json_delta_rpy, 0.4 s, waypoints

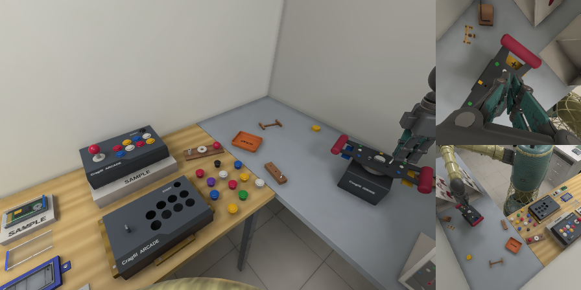R 699 -348 189, -1 -12 -99, -100 6 0, 7. Base. Camera 130 28 575, 71 26 -65, 34 -94 0

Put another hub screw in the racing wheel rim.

{"arm": {"position": {"x": -1.6, "y": 0.9, "z": -7.2}, "grip": 0.00}}
